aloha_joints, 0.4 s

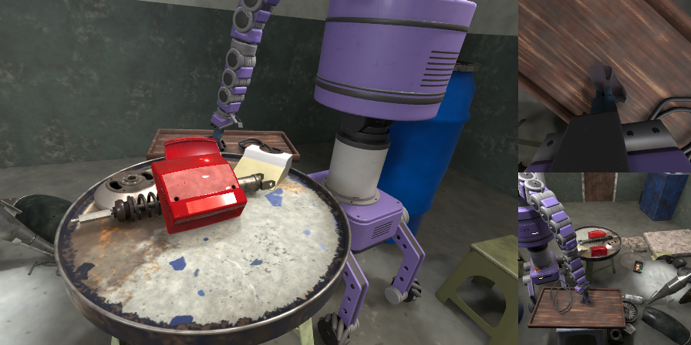R joints -26 37 -2 15 12 -3 -11, 517 279 428, 30 17 -94, 49 -87 0, 3. Torso joints 52. Base. Camera -549 721 870, 75 -48 -46, -50 -86 8
[-0.456, 0.644, -0.040, 0.257, 0.204, -0.057, -0.189, 0.03, 0.052, 0.000, 0.000, 0.000]

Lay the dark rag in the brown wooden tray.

[-0.485, 0.651, -0.033, 0.251, 0.216, -0.057, -0.187, 0.05, 0.052, 0.000, 0.000, 0.000]
